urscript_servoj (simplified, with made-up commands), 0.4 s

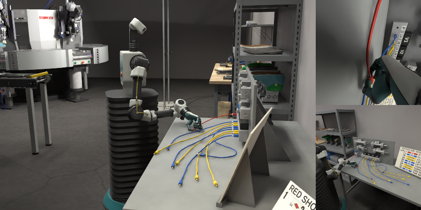R joints -15 19 110 -38 -76 11, 306 -469 3, -28 -74 -62, 95 -31 -6, 1, tips 18 35 104, 19 59 106, 7 44 71, -10 40 63, -21 39 57. Torso joints 373. Base. Camera -348 -2411 651, 20 95 -22, 98 -21 -1
servoj([-0.2689, 0.3388, 1.9233, -0.6621, -1.3336, 0.1912])
rq_move(252)
set_thumb([0.018, 0.035, 0.104])
set_index([0.019, 0.059, 0.106])
set_middle([0.007, 0.044, 0.071])
set_ring([-0.010, 0.040, 0.063])
set_little([-0.021, 0.039, 0.057])
set_torso([0.373])
set_base([0.000, 0.000, 0.0000])

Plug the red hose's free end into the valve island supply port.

servoj([-0.2700, 0.3392, 1.9207, -0.6600, -1.3333, 0.1898])
rq_move(255)
set_thumb([0.020, 0.053, 0.095])
set_index([0.023, 0.040, 0.096])
set_middle([0.007, 0.044, 0.067])
set_ring([-0.010, 0.040, 0.059])
set_little([-0.021, 0.039, 0.054])
set_base([0.000, 0.000, -0.0005])
